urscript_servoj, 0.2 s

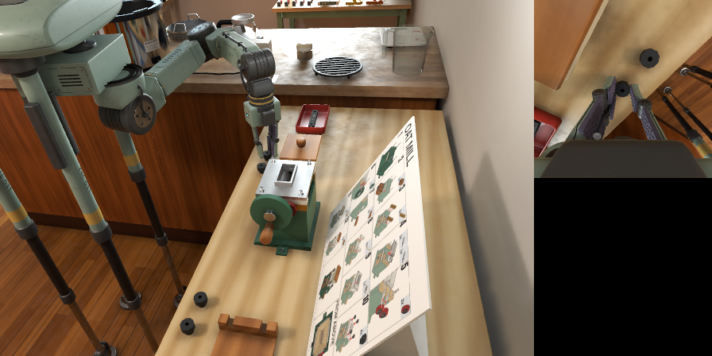R joints -71 100 77 129 -106 -94 -1, 581 28 33, -1 0 -100, -86 -51 0, 23. Torso joints 617. Base. Camera 750 -908 645, -15 79 -60, 99 12 -9
servoj([-1.2349, 1.7444, 1.3398, 2.2568, -1.8557, -1.6388, -0.0132])
rq_move(207)
set_torso([0.617])
set_base([0.000, 0.000, 0.0000])

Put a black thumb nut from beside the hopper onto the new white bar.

servoj([-1.2355, 1.7658, 1.3055, 2.2429, -1.8927, -1.6543, -0.0126])
rq_move(224)
